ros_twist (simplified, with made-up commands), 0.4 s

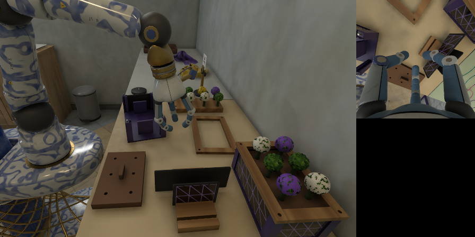R 519 -115 964, 22 1 -97, 8 -100 1, 34, tips 0 -25 147, 22 13 146, -21 12 146. Base. Camera 469 -571 1269, 10 84 -54, 99 -9 4

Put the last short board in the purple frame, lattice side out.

twist: {linear: {x: 0.087, y: -0.257, z: 0.001}, angular: {x: 0.02, y: -0.20, z: -0.09}}
gripper: {position: 0.034}
thumb: {thumb_x: 0.000, thumb_y: 0.000, thumb_z: 0.000}
index: {index_x: 0.000, index_y: 0.000, index_z: 0.000}
middle: {middle_x: 0.000, middle_y: 0.000, middle_z: 0.000}
cmd_vel: {linear: {x: 0.000, y: 0.000}, angular: {z: 0.000}}
